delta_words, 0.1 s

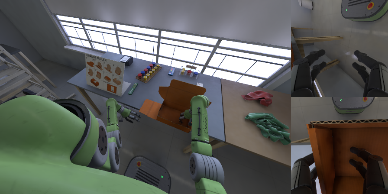R 314 696 307, 4 100 -2, -91 5 41, 57, tips 18 -38 146, 18 35 146, -18 34 146, -18 -37 146. L -88 803 376, 69 69 -21, -66 72 20, 74, tips 18 45 147, 18 -45 147, -18 -44 147, -18 44 147. Base. Camera 1494, 0 79 62, 100 0 0

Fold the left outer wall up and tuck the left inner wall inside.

R left 2 down 7 tipaway 0 open 3t500499500i500503501m500504501r500499500 L right 23 up 3 away 14 tipaway 0 open 1t500500500i500500500m500500500r500499500 B500500500
